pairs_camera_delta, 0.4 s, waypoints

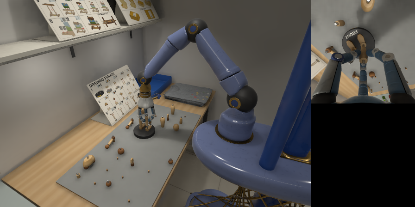R -52 88 1053, 2 87 50, 11 50 -86, 15, tips 0 -15 146, 14 8 146, -14 8 146. Base. Camera 1514, -3 -86 -50

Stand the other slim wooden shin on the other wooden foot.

position x=+0 y=+8 z=+5 grip=-15 thumb thumb_x=+0 thumb_y=+10 thumb_z=-5 index index_x=-13 index_y=-7 index_z=-7 middle middle_x=+13 middle_y=-8 middle_z=-7 | base forward=+0 left=+0 turn_left=+0.0
